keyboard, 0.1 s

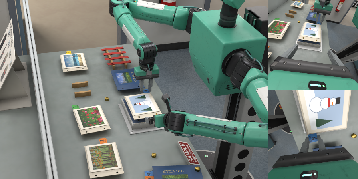R 87 1108 1620, 2 100 -1, -96 1 -27, 29. L 140 1047 1328, -23 54 81, 96 0 27, 110. Base. Camera 1170, 2 57 82, 100 -3 0

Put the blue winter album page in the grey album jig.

R> f3 x29
